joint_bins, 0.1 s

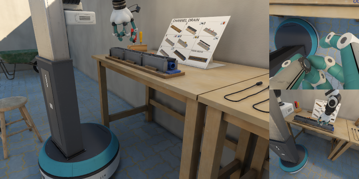R joints 94 31 111 23 50 42, 105 -457 1037, 31 16 -94, -83 -43 -35, 18, tips 0 29 99, 27 -9 146, 5 -10 115, -6 -9 116, -27 -9 147. Torso joints 823. Base. Camera -493 -1157 1100, 65 68 -34, 72 -69 -1

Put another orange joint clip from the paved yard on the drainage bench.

128 128 128 128 128 128 29 128 128 128 128 128 128 128 128 128 128 128 128 128 128 128 128 128 128 128
